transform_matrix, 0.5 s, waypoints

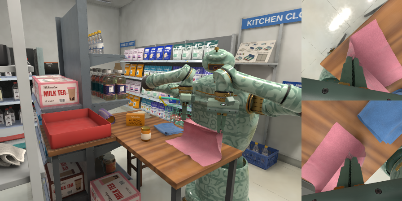R 474 -9 119, 0 0 -100, -75 -66 0, 2. L 504 195 120, 0 0 -100, 46 -89 0, 2. Base. Camera 1176 509 374, -67 -72 -20, -74 68 2
right matrix: 0.657 -0.754 0.003 0.474 -0.754 -0.657 -0.004 -0.009 0.005 0.001 -1.000 0.119; gripper: 0.002
left matrix: 0.888 0.459 0.001 0.504 0.459 -0.888 0.004 0.195 0.003 -0.003 -1.000 0.120; gripper: 0.002
base: 0.000 0.000 0.000

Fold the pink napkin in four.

right matrix: 0.623 -0.782 0.002 0.478 -0.782 -0.623 -0.004 -0.009 0.005 0.001 -1.000 0.107
left matrix: 0.897 0.442 0.004 0.520 0.441 -0.897 0.005 0.192 0.006 -0.003 -1.000 0.106; gripper: 0.001
